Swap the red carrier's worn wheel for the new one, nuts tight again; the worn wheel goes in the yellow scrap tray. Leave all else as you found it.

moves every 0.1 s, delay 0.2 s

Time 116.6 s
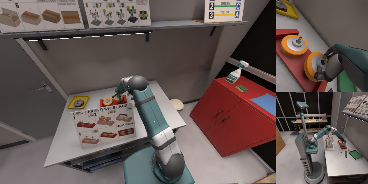C544 R450678414498600503451497587018t518523607i517568608m506544562e501569330

hold
R500508499
R501518499
R500520500
R500516500
R500508500
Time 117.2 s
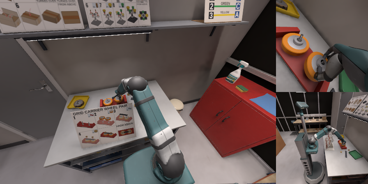C544 R450682414498600503451497587018t518523607i517568608m506544562e500572332

hold
hold
R500500499t500511496i502488495
Rt500504499i501496499
Rt500499500i500501500
Rt500496500i500503500
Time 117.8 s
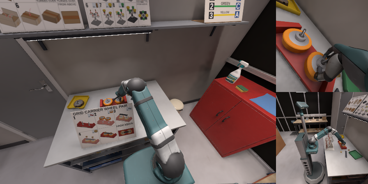C544 R450687414498600503452496587018t518523607i517568608m506544562e499574333

Rt499494501i499505500
R501500500t500496500
Rt500499500
hold
hold
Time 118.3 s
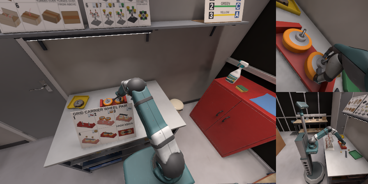C544 R450686414498600503452497587026t517519607i517574609m506545562e499574333

hold
R500484500t499497499i500503499m500499505
R502469501t498497499m500498507
R511465502500504501500m500498508
R523471504499508503500t499499500i499501500m500500506
R534488506498512504500m500501505
R543505508497514505500
